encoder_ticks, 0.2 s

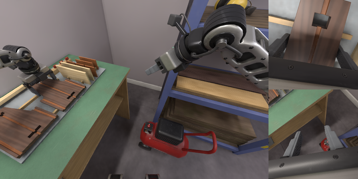R joints 65 43 -50 129 -112 84 29, 426 -75 231, 45 45 -77, 71 -71 0, 52. L joints 88 59 -106 63 -89 72 75, 502 498 43, 3 10 -99, 94 -34 0, 104. Torso joints 468. Base. Head 0 49. Camera 119 0 458, 66 0 -75, 0 -100 0
2783,2540,1479,3511,770,3001,2382,52,3050,2725,838,2765,1037,2866,2899,104,468,0,0,2048,2048,2603

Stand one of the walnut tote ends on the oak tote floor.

2783,2540,1479,3510,771,3001,2380,49,3114,2756,817,2886,926,2898,3010,94,468,0,0,2048,2048,2603
